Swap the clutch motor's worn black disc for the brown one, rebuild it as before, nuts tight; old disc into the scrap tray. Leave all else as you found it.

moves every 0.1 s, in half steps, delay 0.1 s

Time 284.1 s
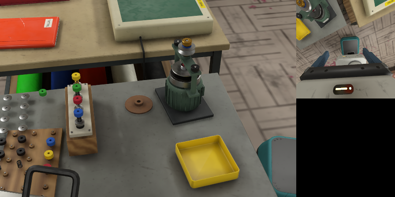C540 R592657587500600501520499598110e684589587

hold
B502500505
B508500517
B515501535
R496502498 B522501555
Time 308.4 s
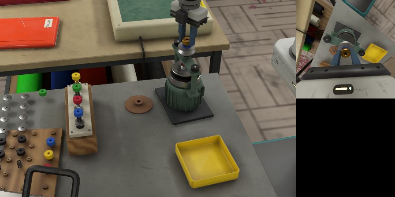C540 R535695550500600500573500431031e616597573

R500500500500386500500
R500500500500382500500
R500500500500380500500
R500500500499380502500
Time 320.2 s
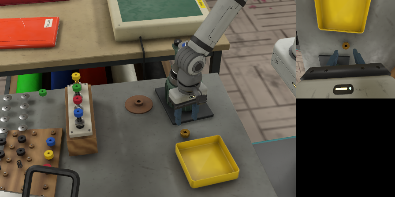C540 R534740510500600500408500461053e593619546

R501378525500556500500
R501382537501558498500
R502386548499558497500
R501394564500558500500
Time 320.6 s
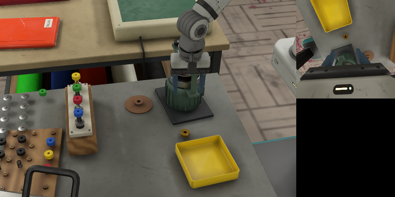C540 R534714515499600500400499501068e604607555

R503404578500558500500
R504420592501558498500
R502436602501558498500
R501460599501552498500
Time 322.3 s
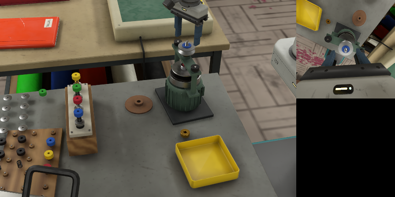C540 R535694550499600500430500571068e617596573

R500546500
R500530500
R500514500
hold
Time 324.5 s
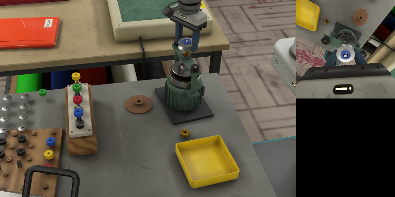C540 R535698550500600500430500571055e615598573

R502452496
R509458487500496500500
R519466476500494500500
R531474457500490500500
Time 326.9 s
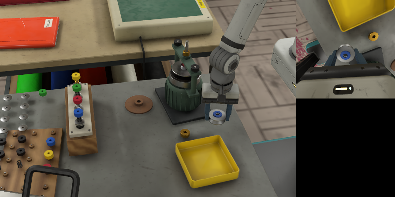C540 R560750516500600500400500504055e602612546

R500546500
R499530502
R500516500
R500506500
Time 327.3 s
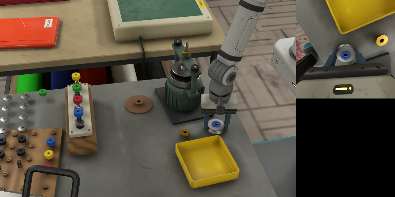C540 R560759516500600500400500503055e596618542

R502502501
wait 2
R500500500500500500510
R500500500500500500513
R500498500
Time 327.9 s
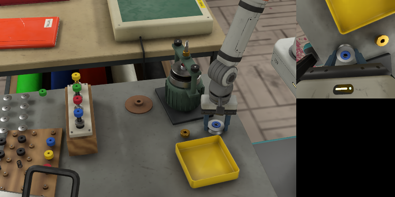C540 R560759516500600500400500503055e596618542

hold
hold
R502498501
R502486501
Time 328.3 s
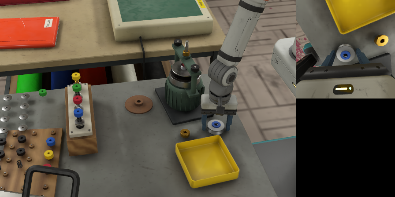C540 R560759516500600500400500503068e596618542

R500472500
R498450499500504500500
R496434498500512500500
R493424496500530500500
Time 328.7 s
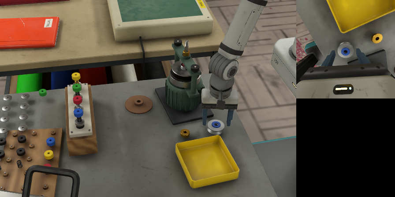C540 R559751516500600500400500505068e599615544

R490422493500550500472
R484424487500574500500
R479426485500594500500
R472428484500604500500
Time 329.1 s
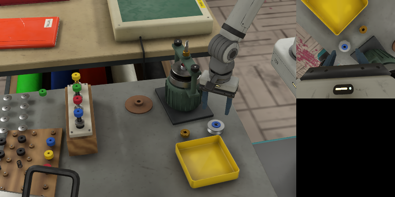C540 R557735514500600500412500547058e607607550

R466428483500610500500
R463430481501612498500
R460432482500612500500
R458436485500612500500
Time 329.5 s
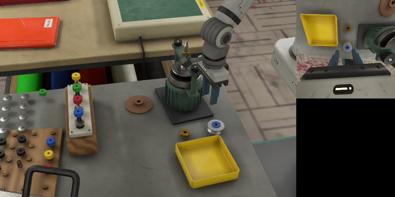C540 R549719510500600500473500596040e610604553

R455436491498612499500
R456438498498612499500
R460442509500612500500
R468450522500612500500
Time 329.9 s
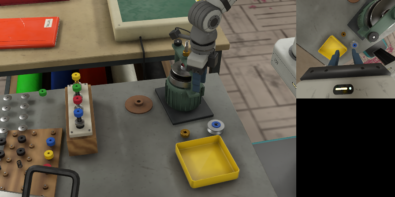C540 R540706509500600500552500585040e610604554

R478460534500612500500
R491470549500612500500
R501478559500612500500
R511488566500608500500
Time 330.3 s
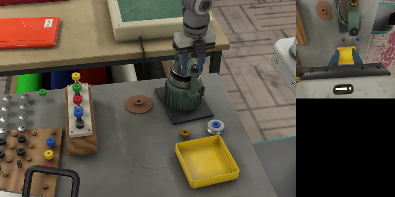C540 R536698517500600500598500520040e610602558

R517502567501602498500
R519514555501584498500
R516522540500562500500
R510524521502538501500
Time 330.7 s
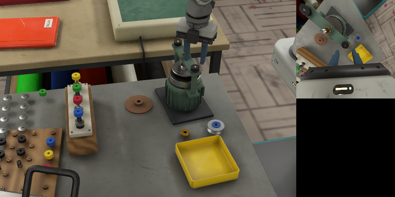C540 R540699530500600499589500454040e615599565

R504520509502520501500
R501512503
hold
hold
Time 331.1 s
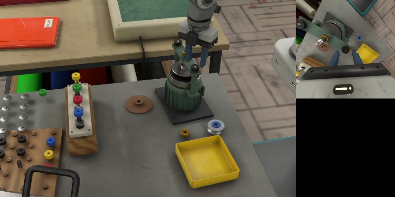C540 R540703532499600500582500442040e615599566

hold
R500512500
R500524500
R500530500
R500526500
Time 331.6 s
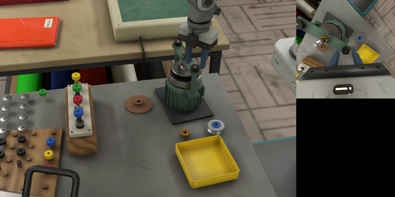C540 R540705532499600500582501442040e614599565

R500516500
hold
hold
R500498500500500500460
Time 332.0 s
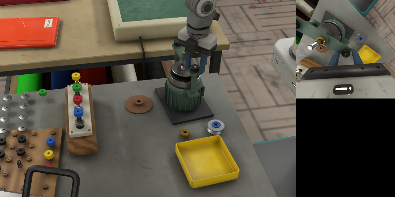C540 R540709532499600500582500442040e612600565

hold
hold
hold
hold
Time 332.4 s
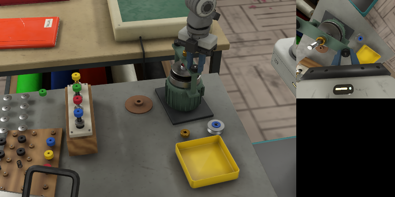C540 R540709531500600500582500442027e612600565

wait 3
R500500500500452500500
R500500500500404500500
R500500500500382500500
R500500500500382500500
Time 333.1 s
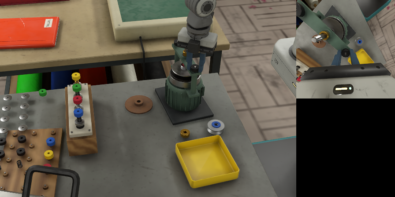C540 R540709531500600500596500473027e612600565

R500500500500382500500
R500500500500380500500
R500500500500380500500
R500500500500382500500
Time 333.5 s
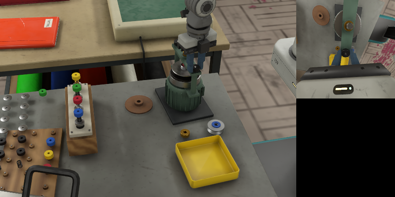C540 R540709531500600500583500556027e612600564

R500500500500382500500
R500500500500380500500
R502500501499380502500
R502500501499382502500
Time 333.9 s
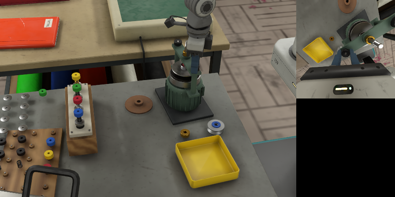C540 R540709531500600500510500599027e612600564

R502500501500382500500
R502500501500380500500
R502500501500380500500
R502500501500382500500
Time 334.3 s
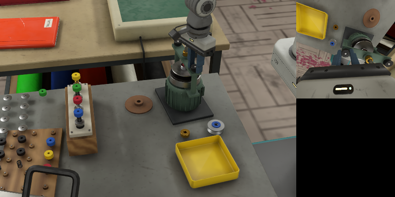C540 R540709531500600500430500572027e612600565

R502500501500382500500
R502500501500380500500
R500500500500380500500
R500500500499380502500
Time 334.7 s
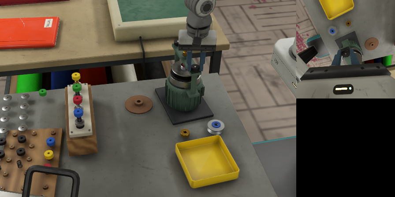C540 R540709531500600500400500493027e612600564

R500500500499382502500
R500500500499382502500
R500500500499380502500
R500500500497388501510
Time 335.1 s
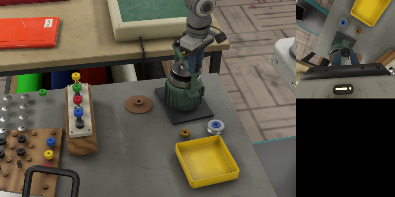C540 R540708531500600501441501419027e612600564

R500500500497430501507
R500500500499474502500
hold
R500500500500508500500
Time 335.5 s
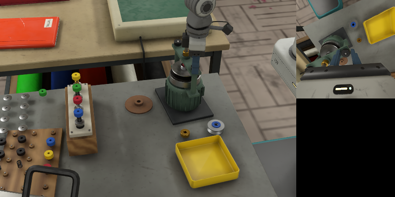C540 R540709531500600500491500400034e612600564

R500500500498548499500
R500500500498592499500
R502498501500614500500
R502498501501618498500
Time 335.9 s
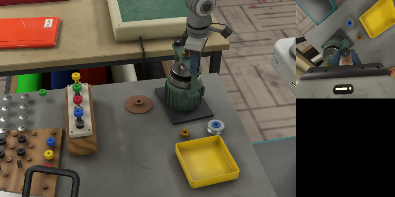C540 R540709531500600499458499409034e612600565

R500500500501620498500
R497500501500620500500
R500500500500618500500
R502498501501618498500
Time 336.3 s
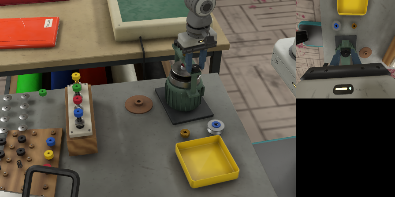C540 R540709531500600500403500474034e612600565

R500500500501620498500
R500500500500620500500
R500500500500618500500
R500498500500618500500
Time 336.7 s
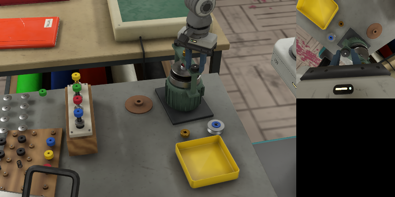C540 R540709531500600500418500557034e612600565

R500500500501620498500
R500500500501620498500
R500500500500618500500
R500500500500618500500
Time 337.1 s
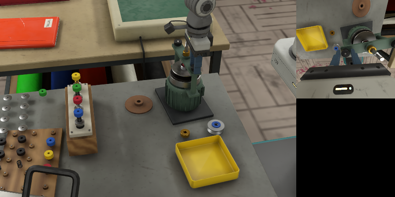C540 R540708532500600500491500600034e612600564

R502500501500620500500
R500500500500620500500
R500500500500618500500
R500498500500618500500
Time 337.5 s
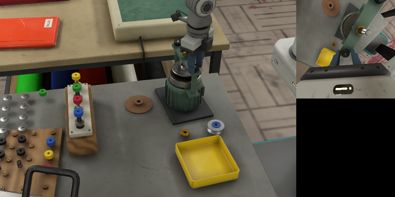C540 R540709532500600500571500571034e612600565

R500498500500618500500
R500500500500620500500
R500500500500620500500
R500500500500610500466
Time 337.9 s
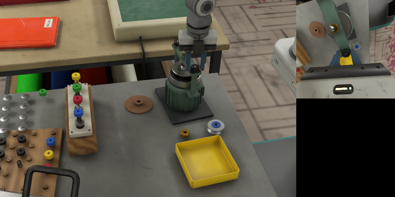C540 R540708531500600500600500492034e612600565

R502500501500570500500
hold
R500500500500504500500
R500500500500492500500
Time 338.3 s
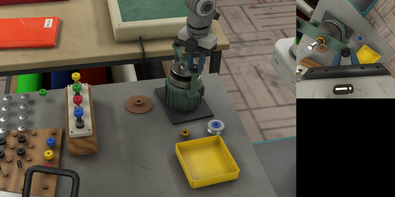C540 R540709531500600500582500442027e612600565

R500500500500452500500
R500498500500408500500
R500498500500386500500
R500498500500382500500
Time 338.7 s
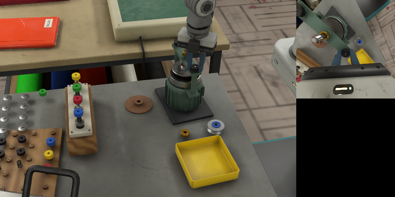C540 R540709531500600500596500473027e612600565

R500498500499380502500
R500498500499380502500
R500498500499380502500
R500498500499382502500
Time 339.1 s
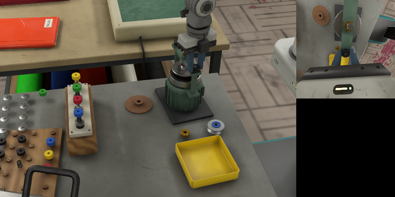C540 R540708531500600500583500556027e612600565

R502498501498382499500
R502498501498380499500
R502498501497380501500
R502498501497382501500
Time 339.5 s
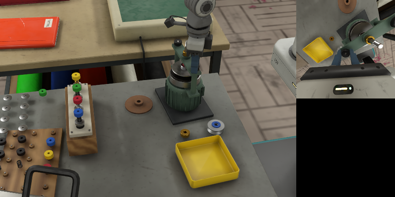C540 R540708531500600500510500599027e612600564

R502498501500382500500
R502498501500382500500
R502498501500380500500
R502498501500380500500
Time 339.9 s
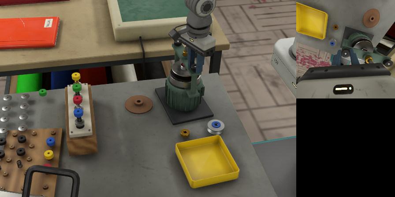C540 R540708531500600500431500572027e612600564

R501498503500380500500
R501498503500382500500
R501498503500382500500
R501498503500380500500
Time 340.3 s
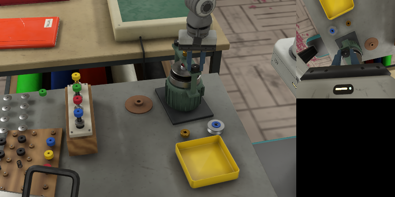C540 R540708531500600500400500493027e612600564

R499498502499380502500
R499498502499382502500
R499498502497382501500
R499498502497388501500
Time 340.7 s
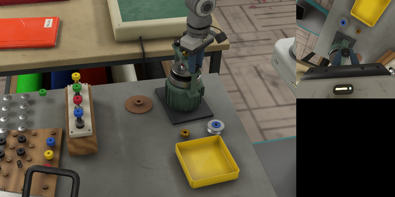C540 R541708531500600501441500419027e612600564

R499498502499428502500
hold
hold
hold
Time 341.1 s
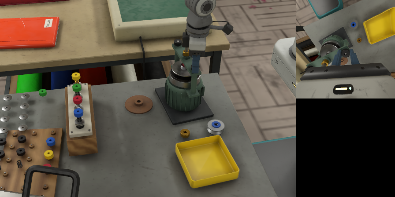C540 R541708531500600500491500400027e612600565

R499500502500500500510
R499500502500500500508
hold
hold
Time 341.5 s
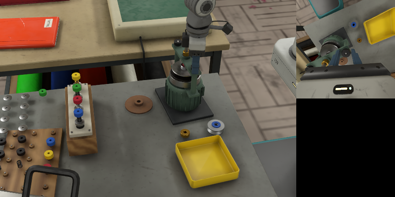C540 R540708532500600500491500400036e612600564

R501498498499526502500
R501498498500572500500
R500500500500606500500
R500500500500618500500
